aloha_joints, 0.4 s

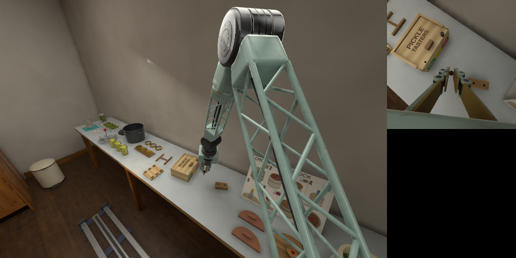R joints -10 38 121 -34 2 49, 781 128 141, 33 4 -94, -8 -99 -7, 14. Torso joints 150. Base. Head 0 27. Camera 72 210 830, 89 0 -45, 0 -100 0
[-0.178, 0.665, 2.105, -0.596, 0.036, 0.864, 0.08, 0.150, 0.000, 0.000, 0.000, 0.000, 0.466]

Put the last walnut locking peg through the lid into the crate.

[-0.268, 0.683, 2.051, -1.053, 0.126, 1.441, 0.05, 0.150, 0.000, 0.000, 0.000, 0.000, 0.465]
